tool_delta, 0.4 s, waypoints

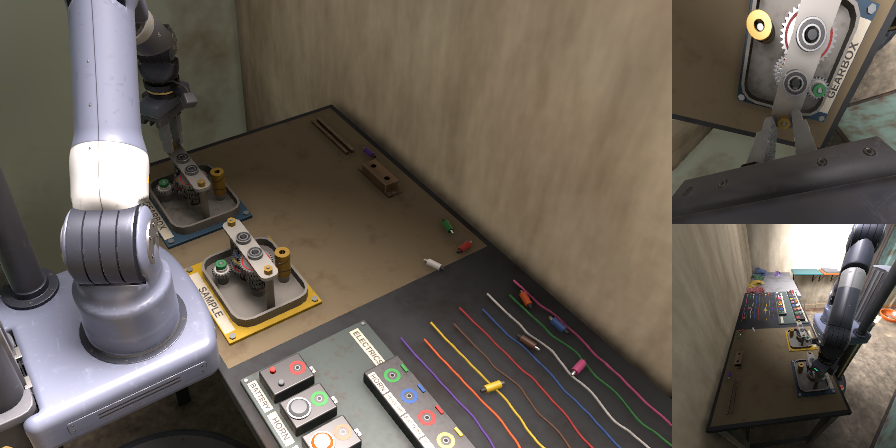R -330 821 1172, 0 100 0, -42 0 -91, 22. Base. Camera 939, 1 67 75, 100 -1 0

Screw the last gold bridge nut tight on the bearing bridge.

R500500499500500400500 B500500500
